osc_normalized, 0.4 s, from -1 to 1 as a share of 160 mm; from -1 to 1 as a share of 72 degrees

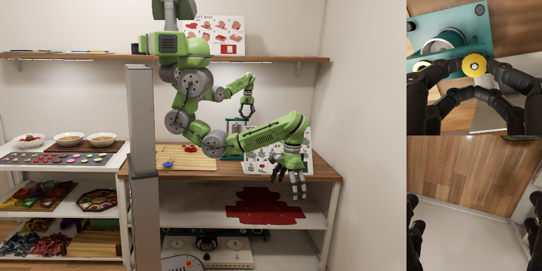R 379 -422 1014, 0 0 -100, 0 100 0, 126, tips 18 -74 147, 18 74 147, -18 74 147, -18 -74 147. L 633 436 1070, 0 1 -100, 87 -50 -1, 19, tips 19 18 145, 18 -18 145, -18 -4 141, -18 5 141. Base. Camera -233 -1230 1522, 31 90 -30, 95 -32 1

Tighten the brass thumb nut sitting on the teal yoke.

[0.000, 0.000, 0.000, 0.000, 0.000, 0.000, -1.00, 0.000, 0.000, 0.000, 0.000, 0.000, 0.000, 0.000, 0.000, 0.000, 0.000, 0.000, 0.000, -0.036, 0.038, 0.001, -0.004, 0.004, -0.357, 0.93, 0.000, 0.000, 0.000, 0.000, 0.000, 0.000, 0.000, 0.000, 0.000, 0.000, 0.000, 0.000, 0.000, 0.000, 0.000]
